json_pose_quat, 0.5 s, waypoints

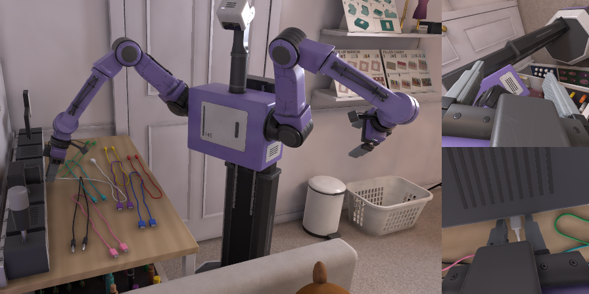R 514 -489 49, 28 -17 -94, -49 -87 1, 29. L 34 438 304, -48 -57 -67, 69 24 -69, 94. Base. Camera 1177 722 675, -77 -53 -36, -59 81 5
{"right": {"position": [0.514, -0.489, 0.049], "rotation": [0.045, 0.953, -0.252, 0.160], "gripper": 0.029}, "left": {"position": [0.034, 0.438, 0.304], "rotation": [0.064, -0.470, -0.785, 0.398], "gripper": 0.094}, "base": [0.000, 0.000, 0.000]}

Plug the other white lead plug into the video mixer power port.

{"right": {"position": [0.478, -0.490, 0.079], "rotation": [0.057, 0.931, -0.323, 0.156]}, "left": {"position": [0.034, 0.437, 0.304], "rotation": [0.065, -0.474, -0.783, 0.398]}, "base": [0.000, 0.000, 0.001]}
